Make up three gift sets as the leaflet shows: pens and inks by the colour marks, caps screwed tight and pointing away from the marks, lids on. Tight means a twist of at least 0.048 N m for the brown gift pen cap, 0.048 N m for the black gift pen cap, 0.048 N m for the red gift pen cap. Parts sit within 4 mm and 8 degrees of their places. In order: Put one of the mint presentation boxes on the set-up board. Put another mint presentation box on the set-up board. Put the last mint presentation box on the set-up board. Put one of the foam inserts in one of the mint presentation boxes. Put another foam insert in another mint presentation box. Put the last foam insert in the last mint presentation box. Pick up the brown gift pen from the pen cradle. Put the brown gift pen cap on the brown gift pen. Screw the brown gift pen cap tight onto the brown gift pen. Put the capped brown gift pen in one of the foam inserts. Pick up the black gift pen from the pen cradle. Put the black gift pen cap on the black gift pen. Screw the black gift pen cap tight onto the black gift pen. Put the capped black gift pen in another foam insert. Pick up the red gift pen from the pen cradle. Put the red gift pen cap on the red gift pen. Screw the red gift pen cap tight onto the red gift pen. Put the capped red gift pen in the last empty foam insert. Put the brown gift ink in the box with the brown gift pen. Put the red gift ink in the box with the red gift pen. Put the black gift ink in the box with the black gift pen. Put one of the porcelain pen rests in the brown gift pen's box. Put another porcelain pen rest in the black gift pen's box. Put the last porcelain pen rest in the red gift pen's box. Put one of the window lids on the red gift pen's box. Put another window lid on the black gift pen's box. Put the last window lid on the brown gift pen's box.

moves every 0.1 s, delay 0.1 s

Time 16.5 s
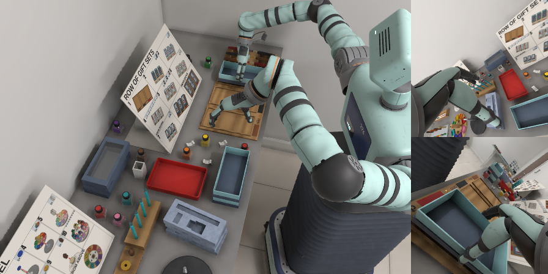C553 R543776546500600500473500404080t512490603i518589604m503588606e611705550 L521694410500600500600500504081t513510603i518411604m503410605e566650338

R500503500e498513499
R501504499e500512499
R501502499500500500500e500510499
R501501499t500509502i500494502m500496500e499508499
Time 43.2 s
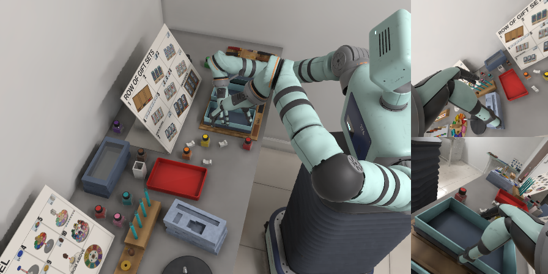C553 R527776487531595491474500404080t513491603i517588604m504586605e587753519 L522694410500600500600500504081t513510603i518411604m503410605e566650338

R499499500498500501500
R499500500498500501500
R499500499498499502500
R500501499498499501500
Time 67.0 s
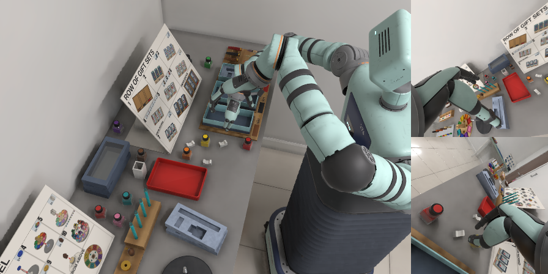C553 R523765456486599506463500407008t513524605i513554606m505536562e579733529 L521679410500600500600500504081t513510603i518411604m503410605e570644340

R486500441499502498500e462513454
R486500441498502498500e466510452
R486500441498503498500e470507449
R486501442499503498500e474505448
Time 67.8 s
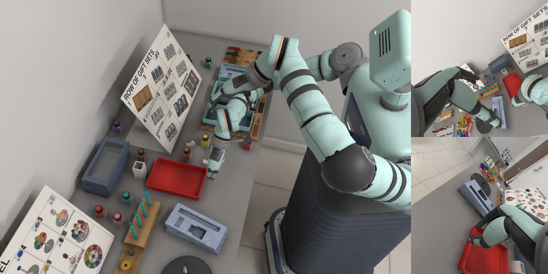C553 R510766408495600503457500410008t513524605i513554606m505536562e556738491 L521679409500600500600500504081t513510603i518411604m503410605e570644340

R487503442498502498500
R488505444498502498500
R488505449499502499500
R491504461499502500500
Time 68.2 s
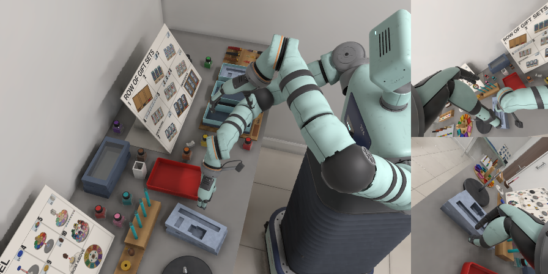C553 R504769384500600501454501411008t513524605i513554606m505536562e552733466 L521679409500600500600500504081t513510603i518411604m503410605e570644340

R495502474
R498500488
R500499497
hold
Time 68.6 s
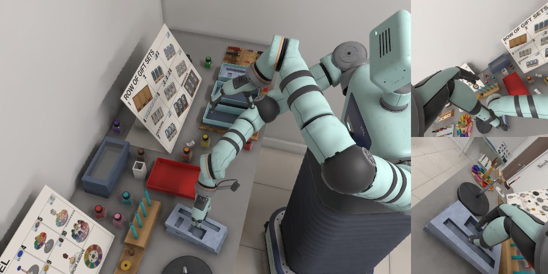C553 R500771371500600500452501412008t513524605i513554606m505536562e553728451 L521679409500600500600500504081t513510603i518411604m503410605e570644340

hold
hold
hold
R502498502
hold
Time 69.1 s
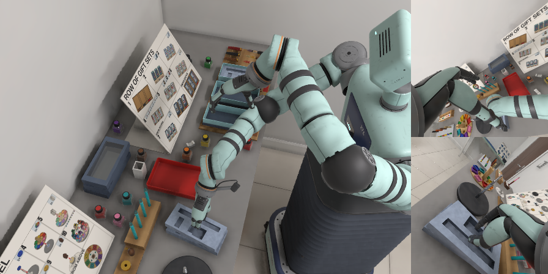C553 R500771371500600500452500412008t513524605i513554606m505536562e553728451 L521679409500600500600500504081t513510603i518411604m503410605e570644340

hold
hold
R502502501
R502505501499501500500
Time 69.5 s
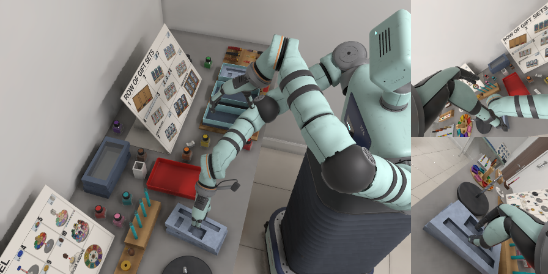C553 R500771371500600500452500412008t513524605i513554606m505536562e553728452 L521679409500600500600500504081t513510603i518411604m503410605e570644340

R501508501
R501510501
R502507501
R501504501
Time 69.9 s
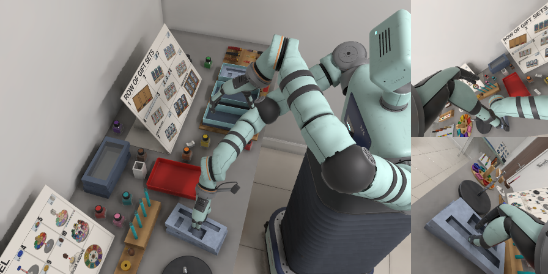C553 R501775371500600499451499413008t513524605i513554606m505536562e554730451 L521679409500600500600500504081t513510603i518411604m503410605e570644340

hold
hold
Rt500503500i501495500
Rt500505500i501493500
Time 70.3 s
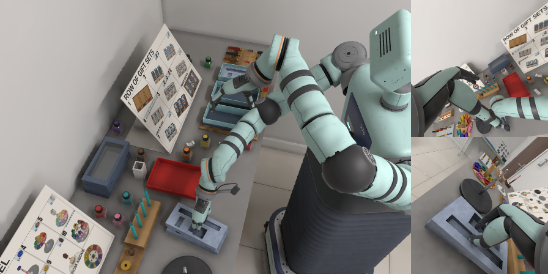C553 R501776371500600500451500413007t513525605i513553606m505536562e555731451 L522679409500600500600500504081t513510603i518411604m503410605e570644340

Rt500506500i501493500
Rt500506500i501493500
Rt500502499i500496499
Rt501508497i502490496m500500499
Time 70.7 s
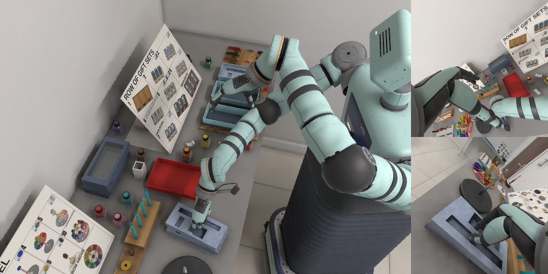C553 R501776371500600500451500413002t513527605i513549607m505536562e555731451 L522679409500600500600500504081t513510603i518411604m503410605e570645340

Rt501514495i502484494m500500497
Rt502519493i504481492
Rm500500497
Rm500500497
hold
Rm500500497
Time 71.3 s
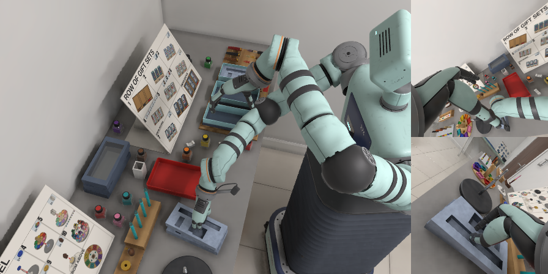C553 R500776371500600499451499413001t513528604i513547606m505536557e555731451 L521679409500600500600500504081t513510603i518411604m503410605e570644340

hold
hold
R502496503m500500498
R503493506500499500500
R505489515
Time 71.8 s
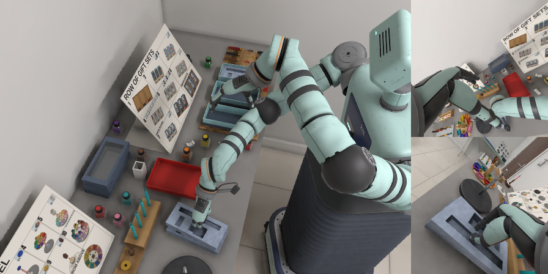C553 R501775372500600499452499413001t513528604i513547606m505537555e555731452 L521679409500600500600500504081t513510603i518411604m503410605e570644340

R508486526500499500500m500501498
R511487540500498500500
R513489550500497500500
R514491554501497499500
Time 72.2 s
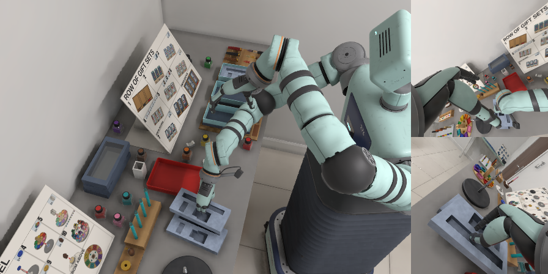C553 R505770388499600499454499411001t513528604i513547606m505538553e554736471 L521679409500600500600500504081t513510603i518411604m503410605e570644340

R515492554501497499500
R515493554
R515494554500498499500
R515495554500497498500
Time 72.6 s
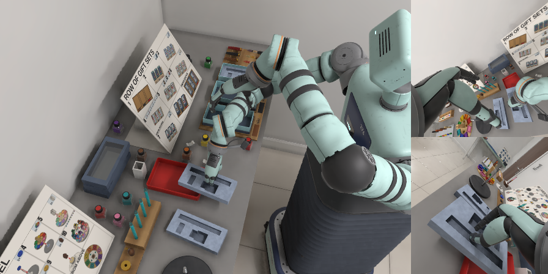C553 R511768409499600500457499410001t513528604i513547606m505538553e557739489 L521679409500600500600500504081t513510603i518411604m503410605e570644340

R515495555501497498500
R514495555501497499500
R514496554500497499500
R515496554500497499500
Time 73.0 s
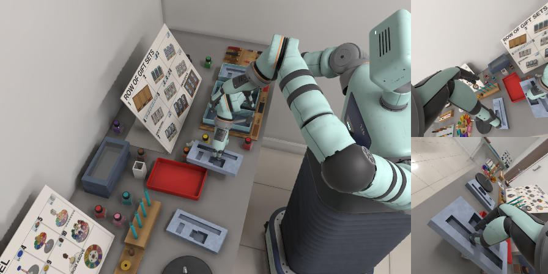C553 R517766433499600499460499408001t513528604i513547606m505538553e565738510 L521679410500600500600500504081t513510603i518411604m503410605e570645340

R515497554e529492538
R514497554501498499500e531491535
R514498554501497499500e532488533
R515498554500497499500e533486531
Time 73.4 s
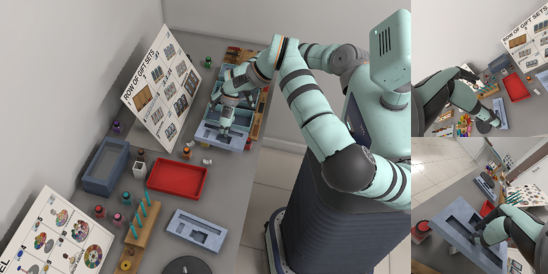C553 R524765460500600500464499407001t513528604i513547606m505538553e582733532 L521679410500600500600500504081t513510603i518411604m503410605e570644340

R515498554500498499500e534485528
R514499554501498500500
R514499553501497500500
R514500553
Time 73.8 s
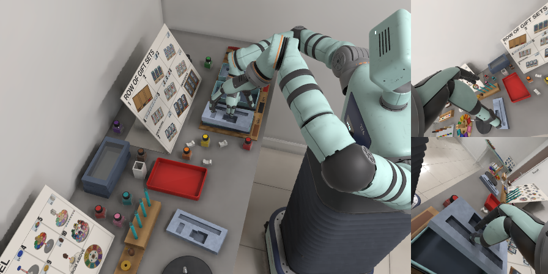C553 R530765484499600499468499405001t513528604i513547606m505538553e598726543 L521679410500600500600500504081t513510603i518411604m503410605e570645340

R514501553501498499500
R514501550501497499500
R513502545e521494506
R511503540500499500500
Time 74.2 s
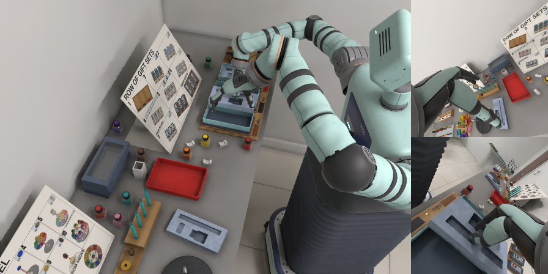C553 R536766505500600500471500404001t513528604i513547606m505538553e610720548 L521679410500600500600500504081t513510603i518411604m503410605e570645340

R509503534500498500500
R507501524
R505500515
R503499507
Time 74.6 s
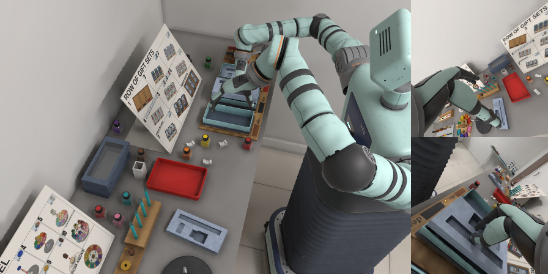C553 R539768517500600499473499404001t513528604i513547606m505538553e615719549 L521679410500600500600500504081t513510603i518411604m503410605e570645340

hold
R501498500501500500500
hold
hold
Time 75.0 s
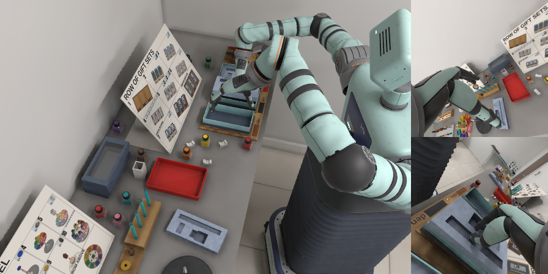C553 R539768517500600500473500404001t513528604i513547606m505538553e615719549 L521679410500600500600500504081t513510603i518411604m503410605e570645340

hold
R501499498
R501499497
R501498498
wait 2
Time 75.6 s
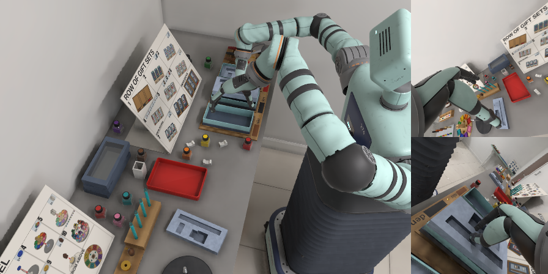C553 R539768517500600500473500404001t513528604i513547606m505538553e615719549 L521679410500600500600500504081t513510603i518411604m503410605e570645340

R500498499502500500500
R500497498504501501500
R500497498505502501500
R500497498505502501500
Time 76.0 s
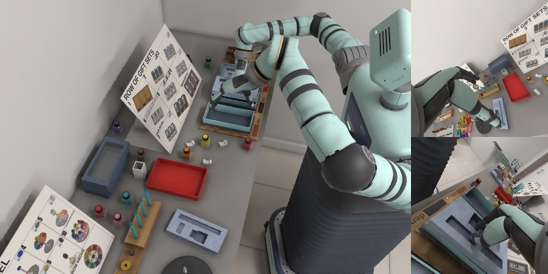C553 R539768517499600505471504404001t513528604i513547606m505538553e615718549 L521679410500600500600500504081t513510603i518411604m503410605e570645340

R500498498504501501500
R500499499504501501500
R500500499
R501501499
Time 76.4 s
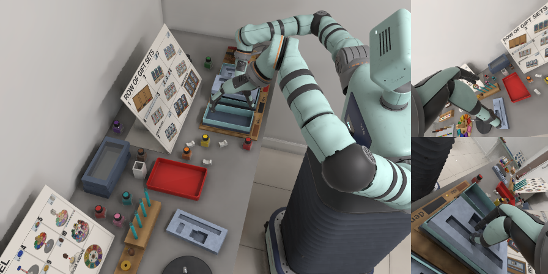C553 R538768517499599510470509405001t513528604i513547606m505538553e614717549 L521679410500600500600500504081t513510603i518411604m503410605e570645340

R502502499
R502501499
R503500499
R504499498
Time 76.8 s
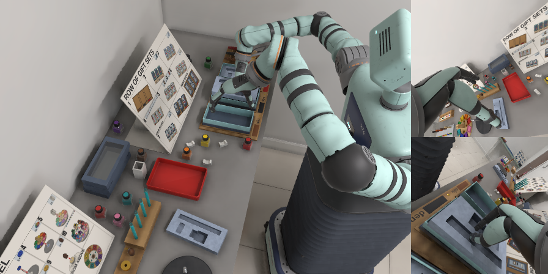C553 R539769517499599510470509405001t513528604i513547606m505538553e615718549 L521679410500600500600500504081t513510603i518411604m503410605e570645340

R503500499500500499500
R501501499499500497500
R500501499499500497500
R500501498
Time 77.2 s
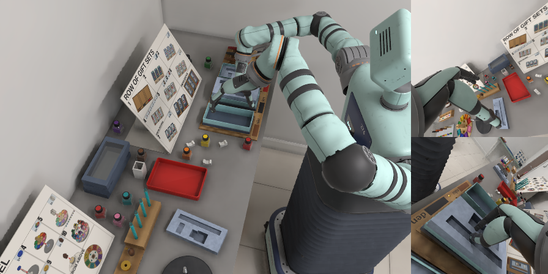C553 R539770516502600509470509405001t512528604i513547606m505538553e614718549 L521679410500600500600500504081t513510603i518411604m503410605e570645340

R499500497500500499500
R499500497499500500500
R500501498497500501500
R501502499495500502500
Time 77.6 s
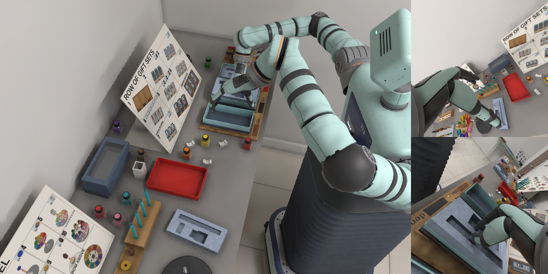C553 R539770516502600509470509405001t513528604i513547606m505538553e613718549 L522679410500600500600500504081t513510603i518411604m503410605e570645340

R501502500494501502500
R502502501494501501500
R502504502495500501500
R502505502497500501500
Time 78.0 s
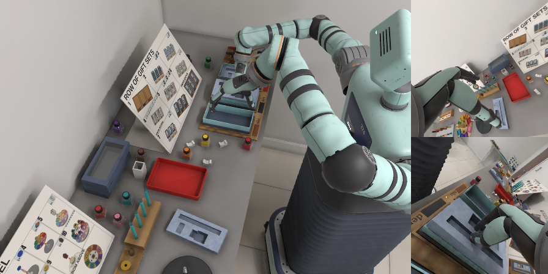C553 R539771516500600500469500405001t512530604i513549606m505538553e614721548 L522679409500600500600500504081t513510603i518411604m503410605e570645340

R502504501498500501500t503515495
R501504500
hold
hold
R501502500
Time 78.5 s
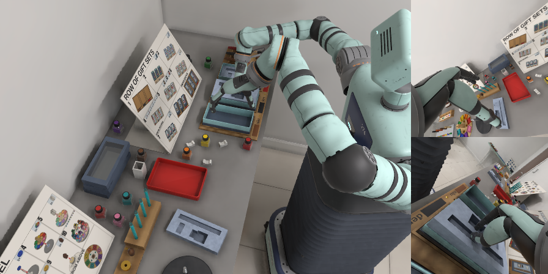C553 R539771516500600499469499405000t512531604i513549607m505538553e615722548 L522679409500600500600500504081t513510603i518411604m503410605e570645340

R501499500
R501494500
R502490500
R502490499
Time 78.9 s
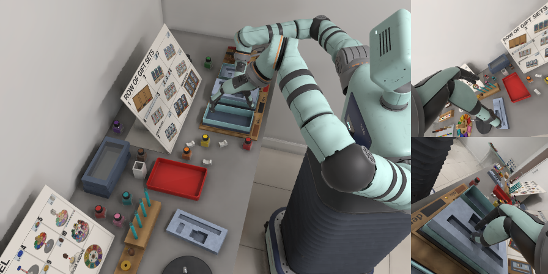C553 R539770516500600499469499405001t513530604i513548606m505538553e615721548 L521679410500600500600500504081t513510603i518411604m503410605e570645340

R501492498i504480491
R501494498
hold
R501498500
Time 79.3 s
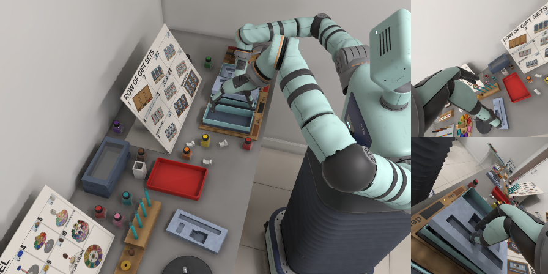C553 R539768516500600498469498405001t513528605i513547606m505538553e615720549 L521679410500600500600500504081t513510603i518411604m503410605e570645340

hold
hold
hold
R501498499499499501500
R500498499497498502500
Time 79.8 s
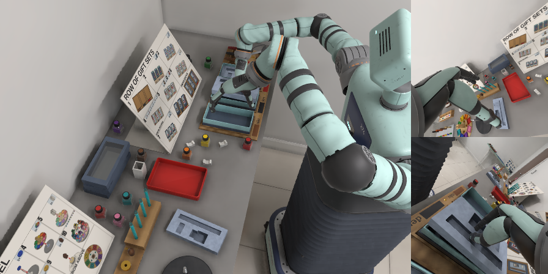C553 R539768516500600498469498405001t513528605i513547606m505538553e615720549 L521679410500600500600500504081t513510603i518411604m503410605e570645340

R500498499496498503500
R501498499496499504500
R501498499495499504500
R500498499496498503500
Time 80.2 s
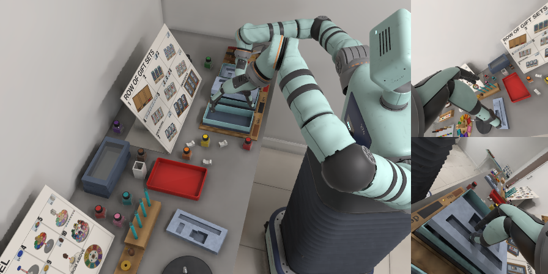C553 R538768516494599492472490404001t513528605i513547606m505538553e617723548 L521679410500600500600500504081t513510603i518411604m503410605e570645340

R500500499498499502500
R501501499
R502502499
R502502499
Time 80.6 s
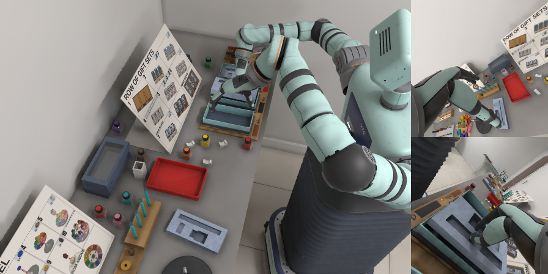C553 R538768516492599488474487404001t513528605i513547606m505538553e617725547 L521679410500600500600500504081t513510603i518411604m503410605e570645340

R503501499
R504500498
R503499498500499499500
R502499499499499498500
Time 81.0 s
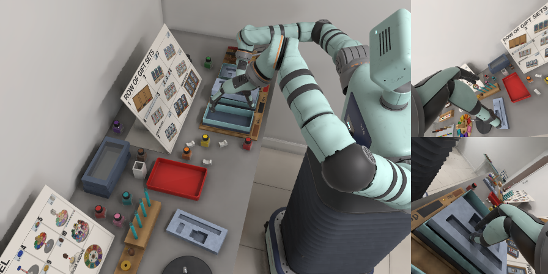C553 R539769516492599488474487404001t513528605i513547606m505538553e618725547 L521679410500600500600500504081t513510603i518411604m503410605e570645340

R501500500499500498500
R501501501499500498500
R501500502500500498500
R501499502
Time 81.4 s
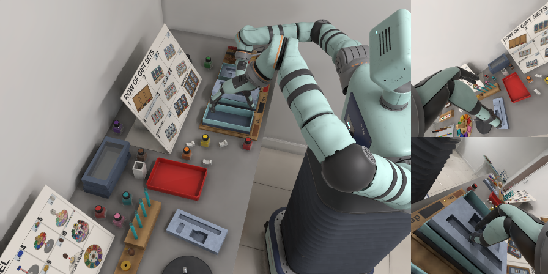C553 R539770516496599487474486404001t513528605i513547606m505538553e616725547 L521679410500600500600500504081t513510603i518411604m503410605e570645340

R501499501502500500500
R501500499504500499500
R501501498506500499500
R500501497506500499500
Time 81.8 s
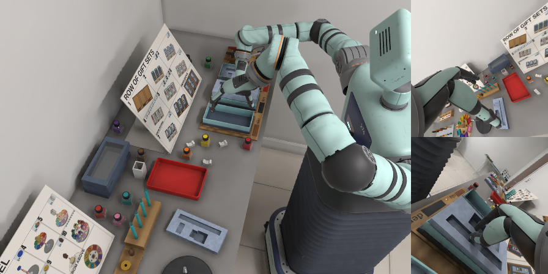C553 R539771517497599490474490404001t513528605i513547606m505538553e616724547 L521679410500600500600500504081t513510603i518411604m503410605e570645340

R500501497505500499500
R501502498504500499500
R501501498
hold
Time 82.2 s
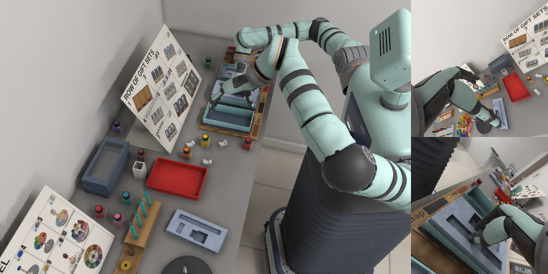C553 R539772516499600498474497404001t513528605i513547606m505538553e615723548 L521679410500600500600500504081t513510603i518411604m503410605e570645340

hold
hold
R501502499
R501506499
R501510499
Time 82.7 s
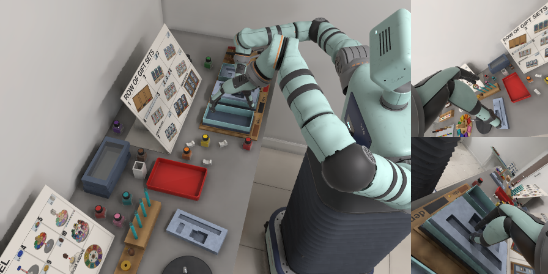C553 R539774516499600498474498404001t513528605i513547606m505538553e614724547 L521679410500600500600500504081t513510603i518411604m503410605e570645340

R501512499
R501509500
R501505500t501513496i503486495
Rt500505499i501495499
